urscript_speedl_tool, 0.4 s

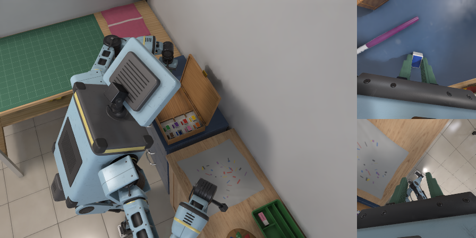R 112 1269 406, 1 100 0, -26 1 -97, 42. L -49 1423 1300, -1 100 1, -97 -1 24, 21. Base. Camera 1445, 1 83 56, 100 -1 0

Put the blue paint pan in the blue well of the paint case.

speedl(in_tool([0.000, 0.000, 0.000, 0.00, 0.00, 0.00]), a=5) # right
rq_move(157) # right
speedl(in_tool([0.003, 0.001, -0.158, 0.00, 0.00, -0.02]), a=5) # left
rq_move(255) # left
set_base([0.000, 0.000, 0.000])
